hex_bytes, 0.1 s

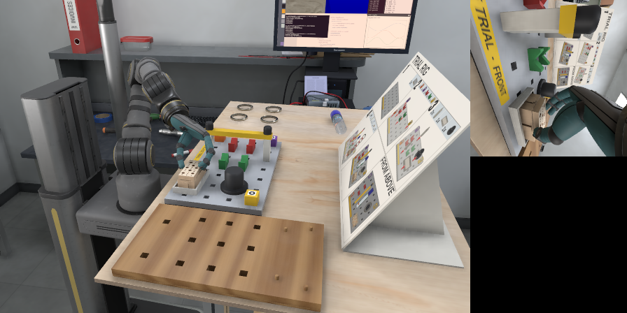R -96 380 730, -9 68 -72, 97 -9 -21, 35, tips 12 15 104, 18 63 105, 4 62 105. Base. Camera 438, 0 44 90, 100 1 0

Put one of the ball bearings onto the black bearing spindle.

7D28177117E38637B74237FF7BF80080084F800800852801800800800
